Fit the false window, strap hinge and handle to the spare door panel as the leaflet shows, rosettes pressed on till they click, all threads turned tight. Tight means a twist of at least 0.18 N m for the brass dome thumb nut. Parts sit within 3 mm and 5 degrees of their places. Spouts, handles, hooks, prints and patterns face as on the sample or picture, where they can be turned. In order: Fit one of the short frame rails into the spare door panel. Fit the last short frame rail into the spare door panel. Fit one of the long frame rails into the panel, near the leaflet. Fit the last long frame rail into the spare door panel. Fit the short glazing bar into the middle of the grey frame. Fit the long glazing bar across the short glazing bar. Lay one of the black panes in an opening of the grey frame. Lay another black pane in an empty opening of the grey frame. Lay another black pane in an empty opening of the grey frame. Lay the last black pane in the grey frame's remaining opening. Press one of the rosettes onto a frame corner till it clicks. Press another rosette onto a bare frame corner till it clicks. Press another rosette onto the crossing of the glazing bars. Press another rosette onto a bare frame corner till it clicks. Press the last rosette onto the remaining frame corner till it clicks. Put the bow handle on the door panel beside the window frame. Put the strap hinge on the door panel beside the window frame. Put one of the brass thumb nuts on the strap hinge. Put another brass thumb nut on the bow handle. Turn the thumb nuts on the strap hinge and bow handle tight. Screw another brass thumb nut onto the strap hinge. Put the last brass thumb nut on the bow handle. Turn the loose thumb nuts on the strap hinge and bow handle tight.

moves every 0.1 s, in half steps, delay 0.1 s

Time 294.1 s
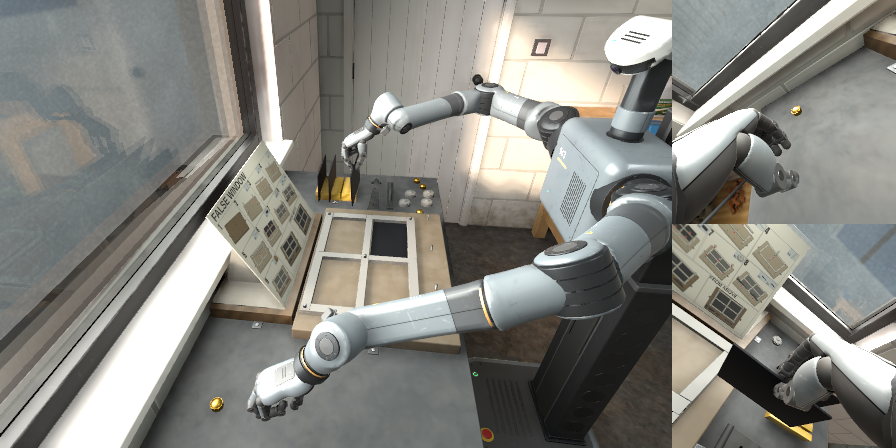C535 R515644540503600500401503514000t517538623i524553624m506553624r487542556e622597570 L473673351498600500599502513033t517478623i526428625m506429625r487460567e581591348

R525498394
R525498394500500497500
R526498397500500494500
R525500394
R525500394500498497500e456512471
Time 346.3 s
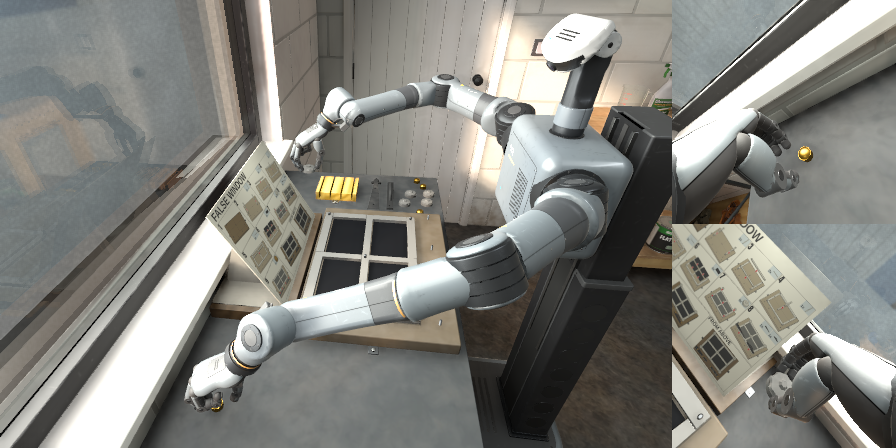C535 R480636531497600501402498481034t516520624i526570625m506571625r486543556e588590571 L443673355498600500599502513033t517478623i526428625m506429625r487460567e551590352

R568510421499492499500
R566518417500492500500
R562518416500490500500
R558518412499490499500
R553518411499490499500e485502492
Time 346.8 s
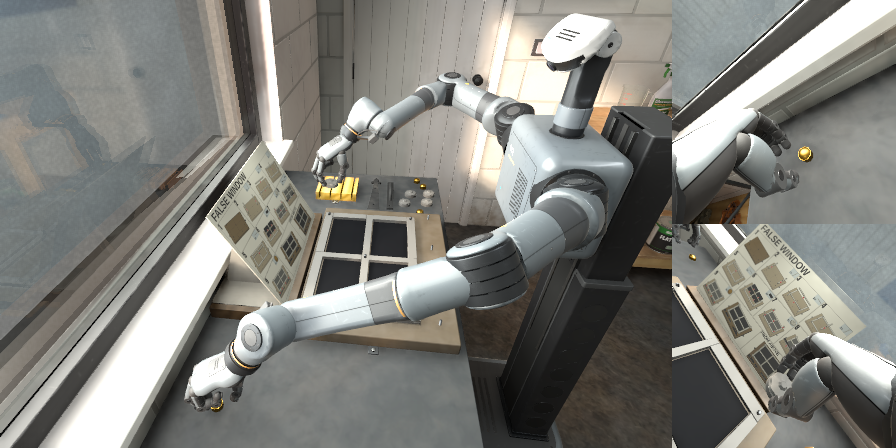C535 R497640508497600501404497473034t516520624i526570625m506570625r486543556e592591573 L443673355498600500599502513033t517478623i526428625m506429625r487460567e551590352

R547516408499490499500e477510490
R542516406499490499500e464518481
R536518403500488497500
R528518399500488500500
R517516397500488500500
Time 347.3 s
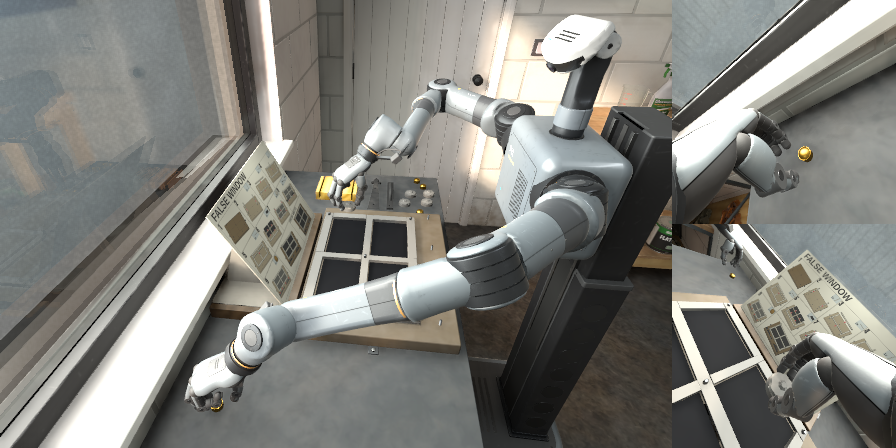C535 R508645481498600500407498463034t516520624i526570625m506570625r486543556e581595567 L443673355498600500599502513033t517478623i526428625m506429625r487460567e552591352

R507518396500488500500t501513498i500495499m500493498
R494518398500488500500t501512498m500494498
R486520399500488500500t501510498i500496499m500495498e435522431
R475520399499488501500t501511498m500494498e438514423
R465520404499488501500t501513498i500495499
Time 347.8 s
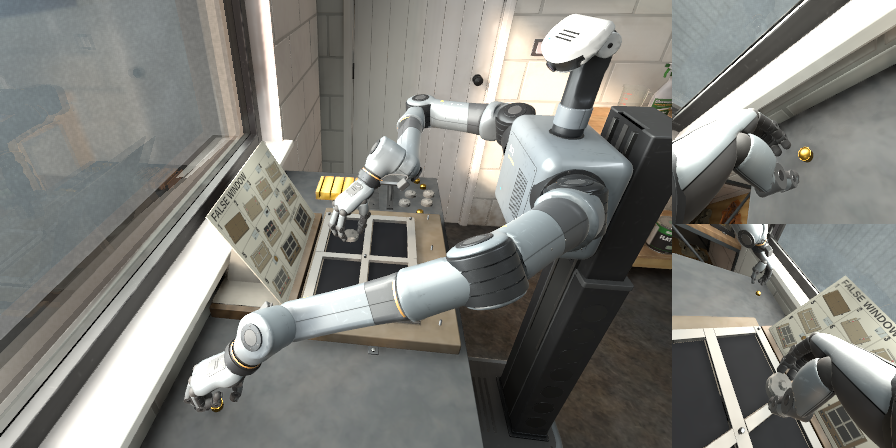C535 R506650453498600500412498453034t516519624i526570625m506571625r486543556e563602549 L443673355498600500599502513033t517478623i526428625m506429625r487460567e551590352

R453520409497488500500t501514497i500494499m500493498
R446520414497490500500t501515497
R439522418499490501500
R432524423499490501500m500492498
R430526429499492501500e476504406
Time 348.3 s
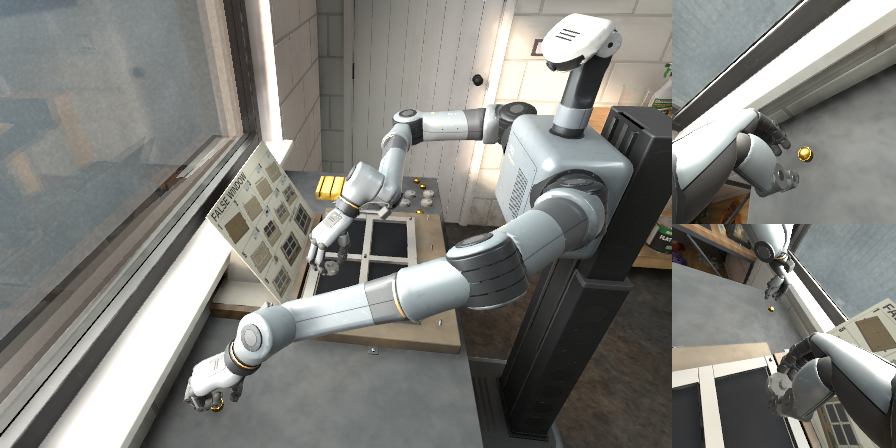C535 R490657429499600500417499444034t516520624i526570625m506571625r486543556e552606524 L443673355498600500599502513033t517478623i526428625m506429625r487460567e551590352

R431528436499492501500
R445530456499494501500
R463532475
R480532490499498504500
R494530500
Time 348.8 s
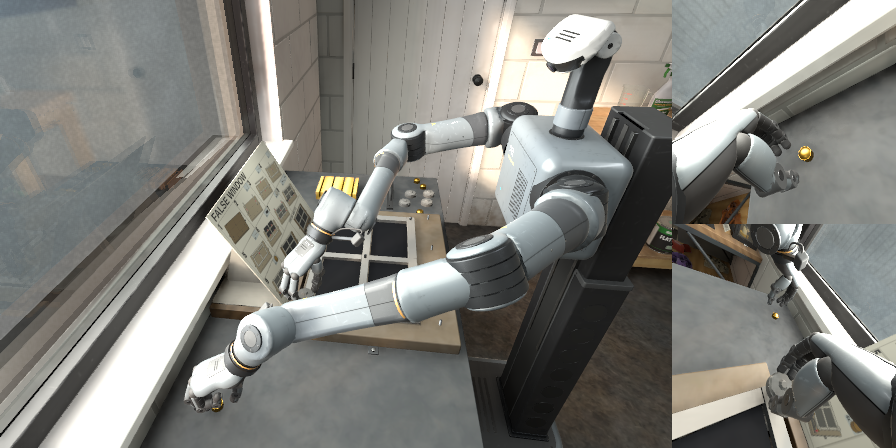C535 R478665417498600500420499440034t516520624i526570625m506571625r486543556e550609506 L443673355498600500599502513033t517478623i526428625m506429625r487460567e552590352

R499518504499500501500t501512498m500493498
Rt501510498i500496499m500494498
hold
hold
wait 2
R500498503
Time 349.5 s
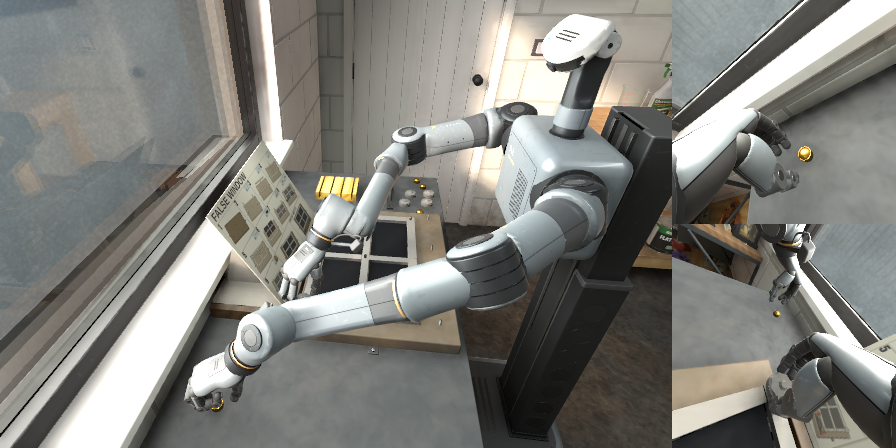C535 R478668418498600499420498440034t516520624i526570625m506571625r486543556e550610507 L443673355498600500599502513033t517478623i526428625m506429625r487460567e552590352

hold
hold
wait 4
R501502499500496500500
R503504497500492500500
R503508497501494499500
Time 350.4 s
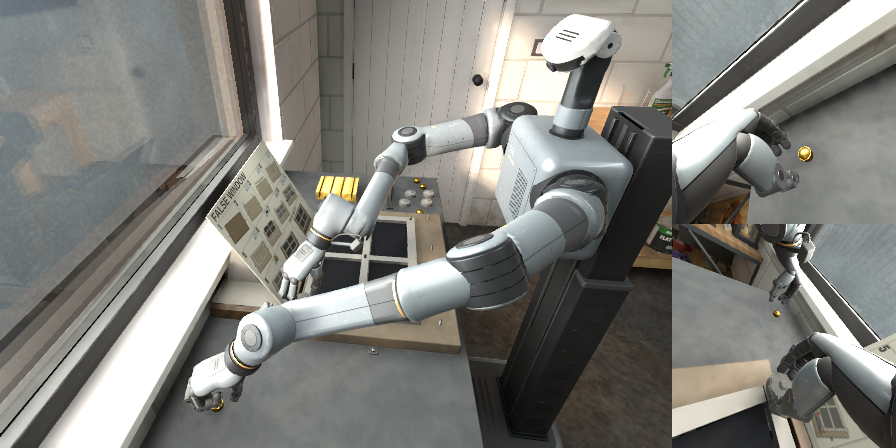C535 R478668418498600499422498438034t516520624i526570625m506571625r486543556e550610507 L443673355498600500599502513033t517478623i526428625m506429625r487460567e552590352

R501508499
R500510500
R500510500
R501510501
R500514500t501512498i500495499
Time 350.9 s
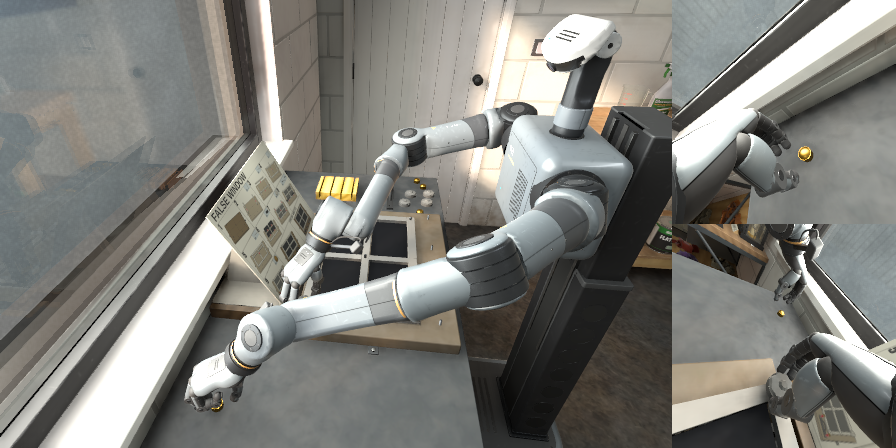C535 R478670418498600500423499437035t516519623i526570625m506570625r486543556e550611506 L443673355498600500599502513033t517478623i526428625m506429625r487460567e552590352

Rt501511498i500496499
hold
Rt501513498
Rt501514498i500495499m500494498
R500504500t502518497i500493499m500492498
Rt503528493i499488497m500487495r500500501
R500506500t503533490i499486496m500485494
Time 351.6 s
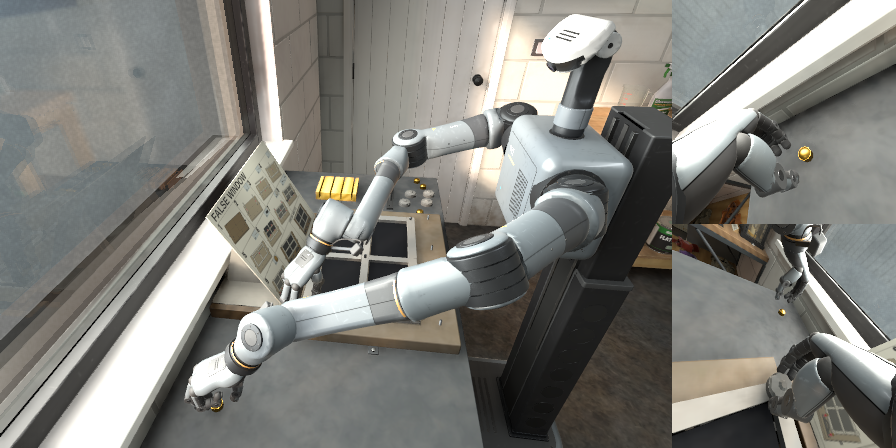C535 R478671418498600500423498437033t516520623i526569624m506570625r486543556e551612506 L443673355498600500599502513033t517478623i526428625m506429625r487460567e551590352

R500510500i499485496m500484494
R499516501t503529492i499487497m500486496
R499520501t503524494i499490498m500488497
R499524499t503519496i500492498m500491497r500499501
R499526499500500500500t503513498i500494499m500493498r500499502
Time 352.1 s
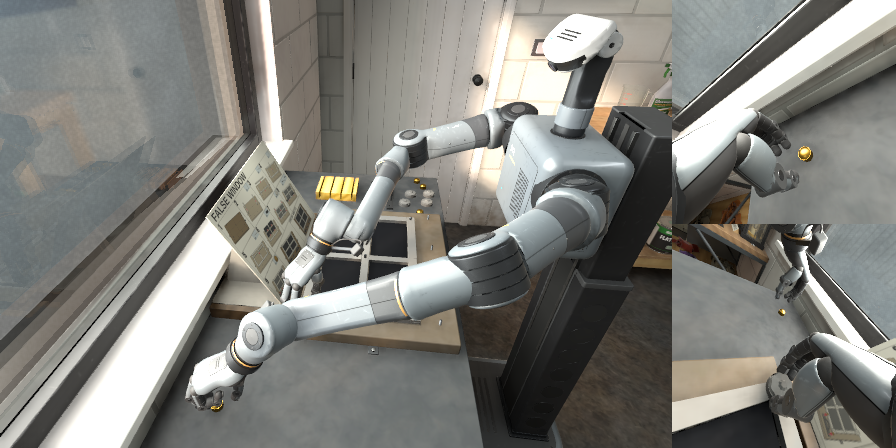C535 R478672418498600500423498437033t515520623i526569625m506570625r486543557e551612505 L444673355498600500599502513033t517478623i526428625m506429625r487460567e551590352

Rt502511498i500496499m500494498r500499503
Rt502513498i500495499
Rt502515498
hold
Rt502518497i500494499m500492498
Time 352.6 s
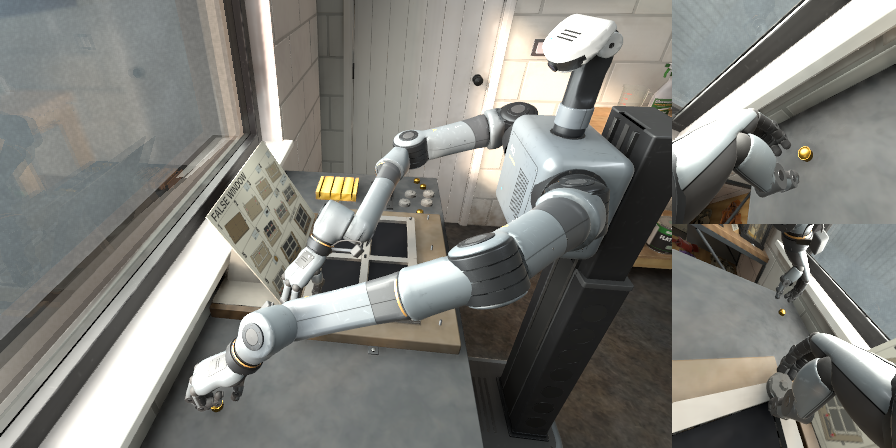C535 R478672418497600499423498436035t516518623i526569624m506570624r487542560e551613505 L444673355498600500599502513033t517478623i526428625m506429625r487460567e551591352

hold
R500510500t503520497i499493499m500491498
R500502500
R500498500t503521496i499491498m500490497
R500496500t503522496r500500499e497492500
R500496500t503523495i499490498m500489497e499490501
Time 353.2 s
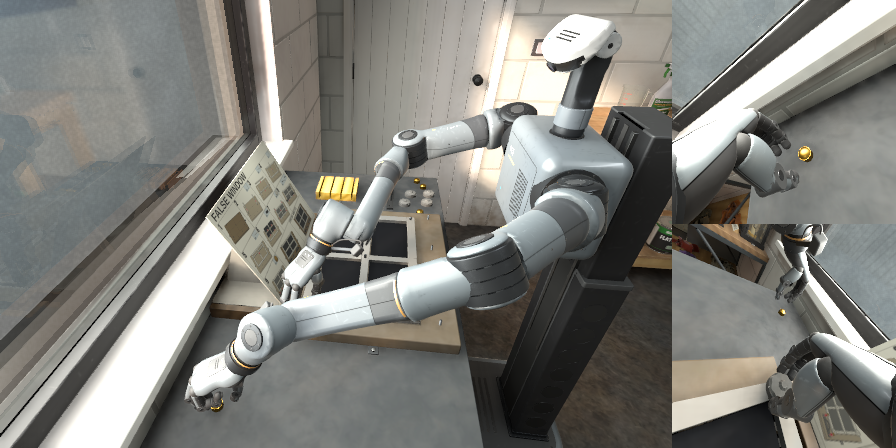C535 R478671418498600500423498436034t516519624i526569625m506570624r487542560e551612506 L443673355498600500599502513033t517478623i526428625m506429625r487460567e552590352

hold
Ri499490497r500500499
Rm500489496r500501498
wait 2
Rt501511498i500495499m500494498
Rt500500499i500500501m500500501r500499501
R500496500t500499500i500501500m500501500
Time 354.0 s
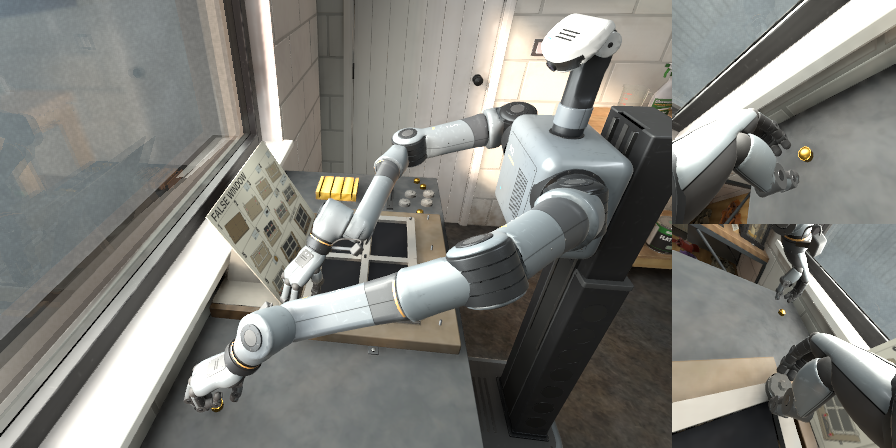C535 R478671418498600500423498436035t516519624i526569625m506570625r486543558e550611506 L443673355498600500599502513033t517478623i526428625m506429625r487460567e551590352

Rt500499500i500502500m500502500
Rt500498500i500502499m500502499
Rt500497500i500503500m500503500
Rt501493500i501509500m500509500r500499503
Ri501510500m500510500r500499505
Rt501496500r500499506
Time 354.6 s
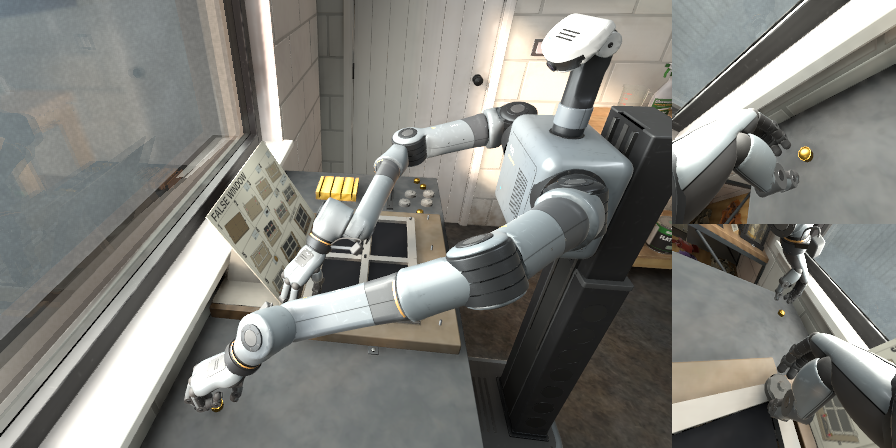C535 R478671418498600500423498436046t516513624i526576625m506577625r487541560e550611506 L443673355498600500599502513033t517478623i526428625m506429625r487460567e551590352

Rr500500505
Rr500500503
Rr500500502
hold
Rt500501500
R500486500
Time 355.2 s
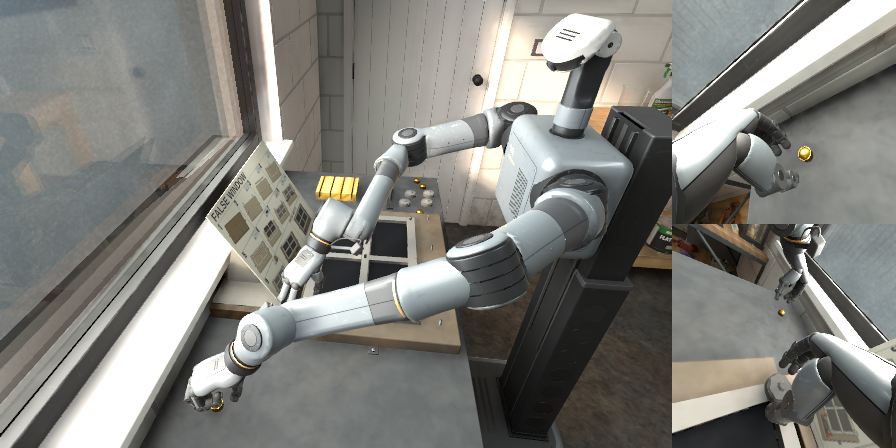C535 R478671418498600500423498437055t516511624i527581624m506582625r487540566e550611506 L443673355498600500599502513033t517478623i526428625m506429625r487460567e551590352

R500462500
R509452514500496500500
R523458540500492500500
R536474567500486500500
R547492585499482499500e517490604
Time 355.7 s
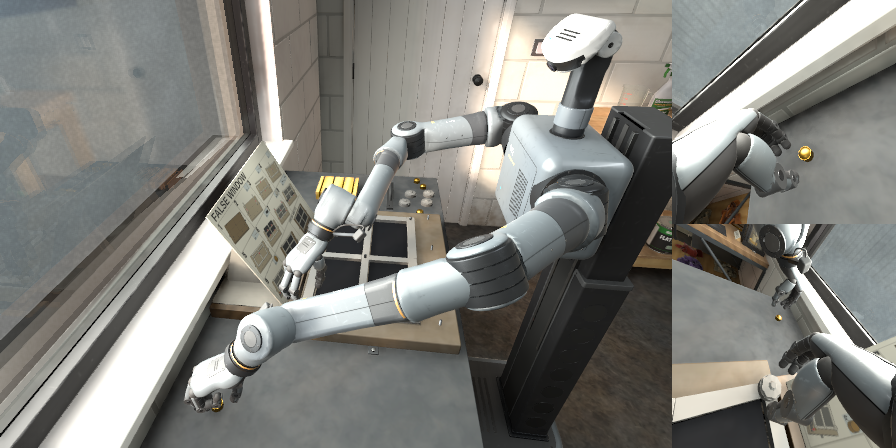C535 R481661423498600500426498433054t516512624i527582624m506582625r487540567e551607518 L443673355498600500599502513033t517478623i526428625m506429625r487460567e551590352

R553500593500480497500
R556502596501480499500
R556502596501480499500
R556504596500480497500
R556504596500480497500e557478589
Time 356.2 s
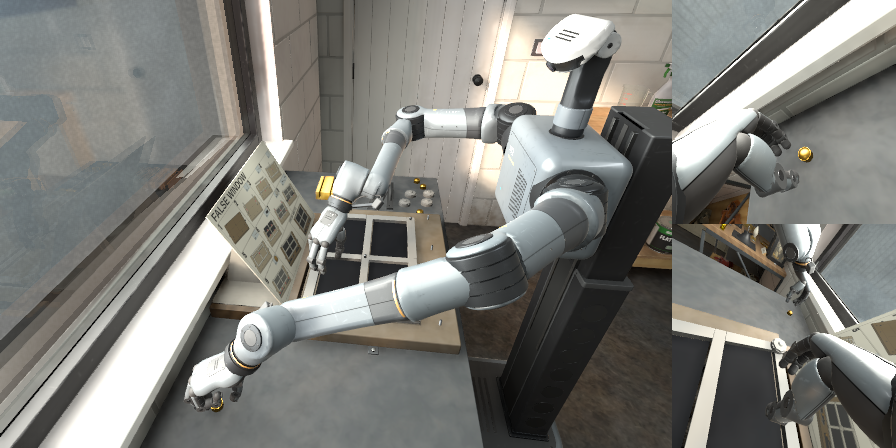C535 R496661449498600499439498421054t516512624i527582624m506582625r487540567e561605547 L443673355498600500599502513033t517478623i526428625m506429625r487460567e551590352

R555504598501478499500
R555502598501478499500
R555502595500480497500
R555504595500480497500
R553506596501480499500
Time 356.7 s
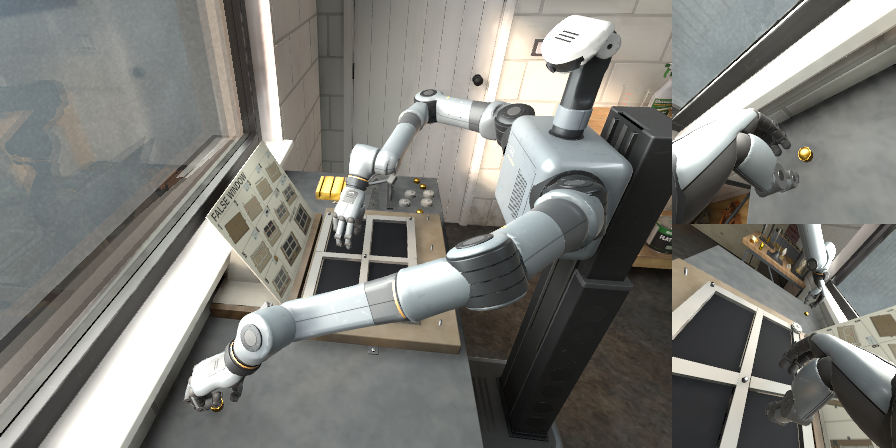C535 R511662475498600499456498410054t516512624i527582624m506582625r487540567e580598567 L443673355498600500599502513033t517478623i526428625m506429625r487460567e552591352

R555506598501480499500e578468545 Le500498500
R555506598500480497500
R553506596499480499500
R555508595500480500500
R553508596501480499500
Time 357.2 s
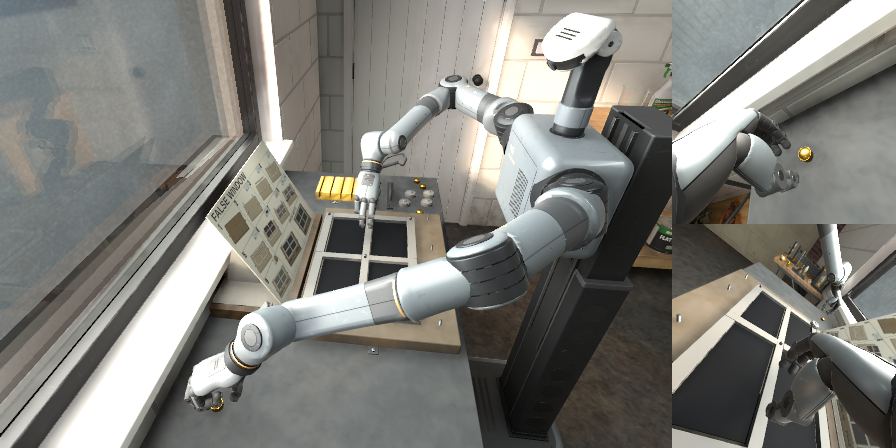C535 R526663502498600499474498404054t516512624i527582624m506582625r487540567e602591577 L443673355498600500599502513033t517478623i526428625m506429625r487460567e551590352

R553508596501480499500
R553508596501480499500
R555510598501478499500
R555510598500478497500
R553510596500480497500
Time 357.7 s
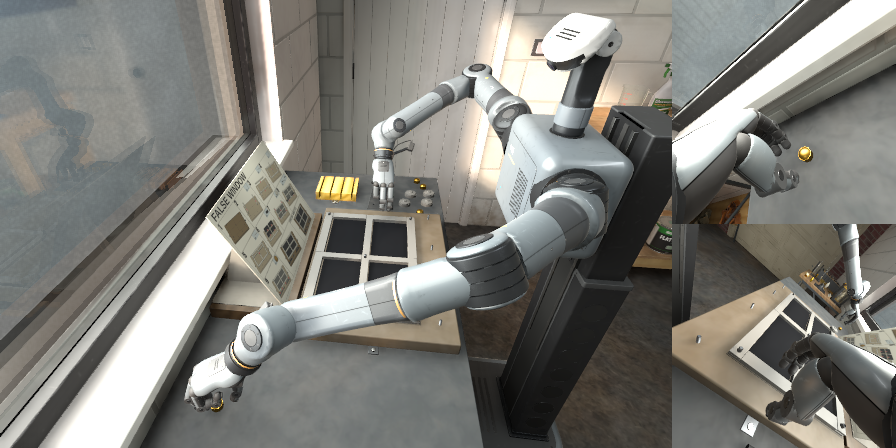C535 R542665528499600499493499400054t516512624i527582624m506582625r487540567e618583578 L443673355498600500599502513033t517478623i526428625m506429625r487460567e551590352

R552510598501480499500
R552512595501480499500
R545518581500484500500
R534524560500488500500
R519528536
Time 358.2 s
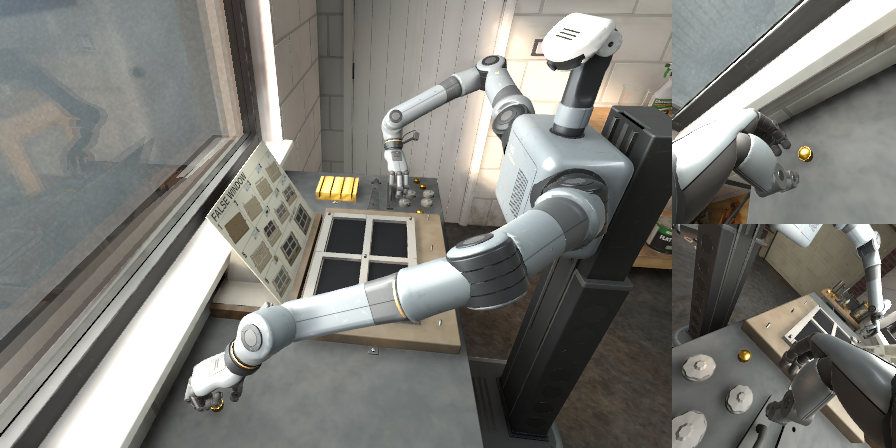C535 R555669552499600499510499401054t516512624i527582624m506582625r487540567e625579577 L443673355498600500599502513033t517478623i526428625m506429625r487460567e551590352

R506532514501498499500
R500528503
hold
hold
hold
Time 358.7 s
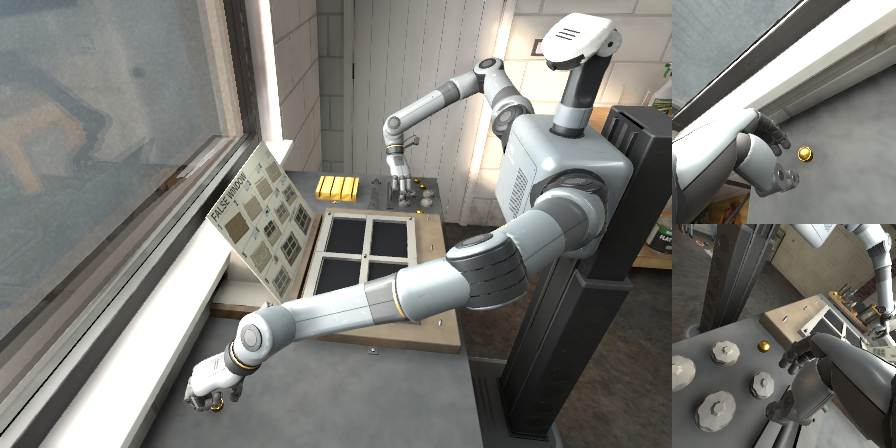C535 R557675555500600499512499401054t516512624i527582624m506582625r487540567e624581578 L443673355498600500599502513033t517478623i526428625m506429625r487460567e552590352

hold
R500500500
hold
hold
R518512500
R531524501500502500500
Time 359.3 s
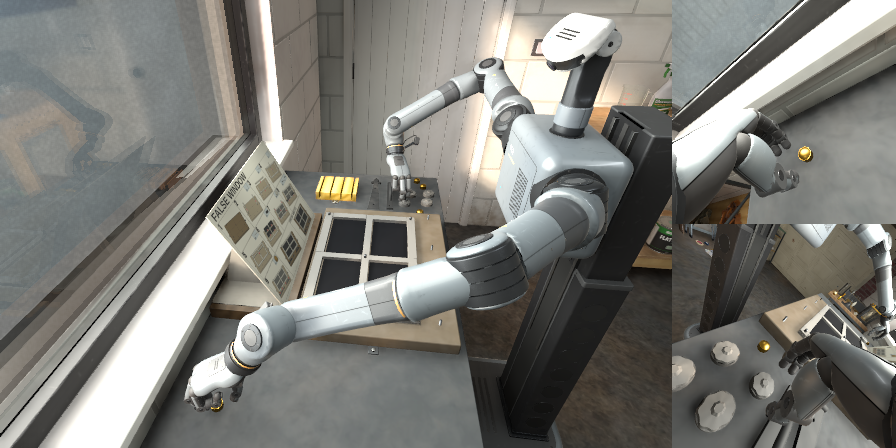C535 R558676555500600499512499401054t516512624i527582624m506582625r487540567e624580578 L443673355498600500599502513033t517478623i526428625m506429625r487460567e552590352

R524530500
R508532500
R500526500
R499516499
R500508500
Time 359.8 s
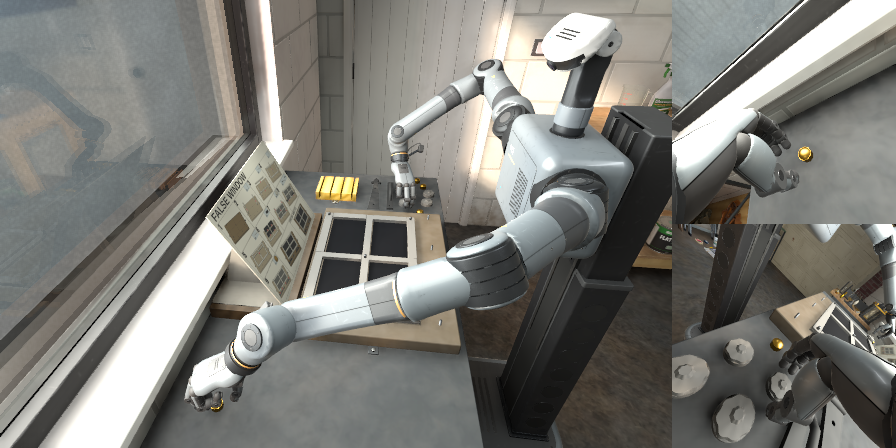C535 R561683555500600499512499401054t516512624i527582624m506582625r487540567e624582578 L443673355498600500599502513033t517478623i526428625m506429625r487460567e551590352

hold
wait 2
Rt501500500
hold
Rt500505500i500495500m500495500
Rt500505500
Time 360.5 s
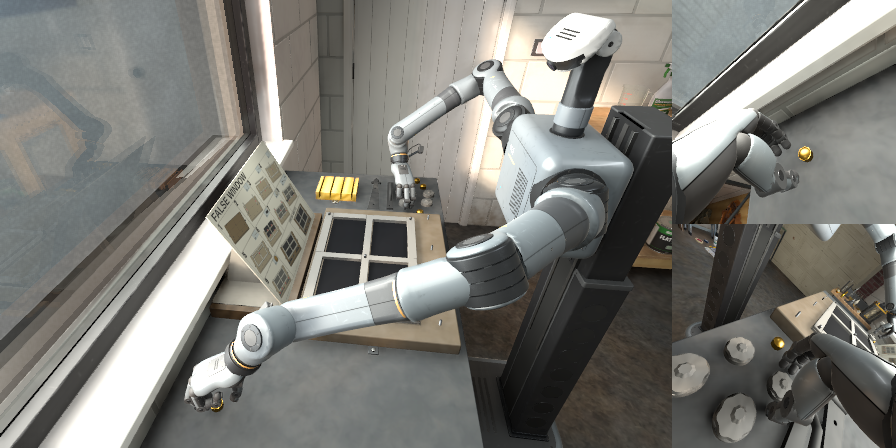C535 R561683555500600500512500401054t517512624i527581624m506582625r487540567e624582578 L443673355498600500599502513033t517478623i526428625m506429625r487460567e551590352

Ri500495500m500495500
Rt500504500i500495500m500494500
Rt500504500i500495500m500494500
Rt500504500i500496500m500494500
Rt500505500i500496500m500494500
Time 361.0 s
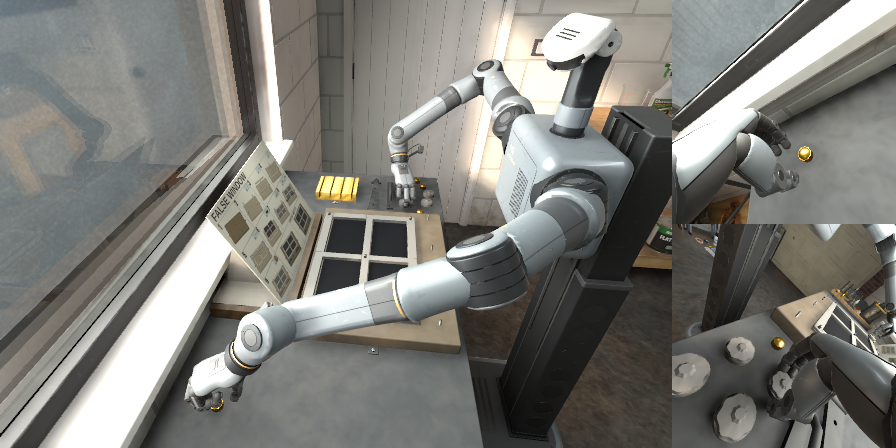C535 R561683555500600500511500401040t516516624i526573624m506573625r487540567e624582578 L443673355498600500599502513033t517478623i526428625m506429625r487460567e551590352

Ri500496500m500494500
Rt501500500i500496500m500500499
Rt500502500i500501500m500498499
Rt501507499i500499500m500496499r500500499
Rt501513498i500496499m500493498r500500497
Rt501516498i500494499m500492498
